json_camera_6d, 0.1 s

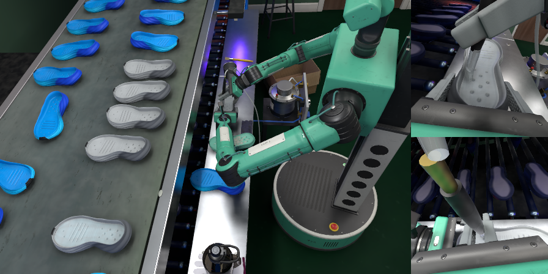R 79 -208 1564, -72 42 55, -1 -80 61, 15. L 115 -149 1629, 15 -48 86, 99 3 -15, 93. Base. Camera 1920, -11 -61 -78
{"right": {"position": [0.079, -0.208, 1.564], "rotation": [-0.692, -0.434, -0.577, -0.006, -0.796, 0.605], "gripper": 0.015}, "left": {"position": [0.115, -0.149, 1.629], "rotation": [-0.048, -0.875, -0.481, 0.988, 0.030, -0.153], "gripper": 0.093}, "base": [0.000, 0.000, 0.000]}

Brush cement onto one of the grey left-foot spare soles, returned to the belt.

{"right": {"position": [0.083, -0.268, 1.620], "rotation": [-0.694, -0.427, -0.580, -0.006, -0.802, 0.598], "gripper": 0.000}, "left": {"position": [0.116, -0.149, 1.628], "rotation": [-0.048, -0.877, -0.478, 0.988, 0.029, -0.152], "gripper": 0.092}, "base": [0.000, 0.000, 0.000]}
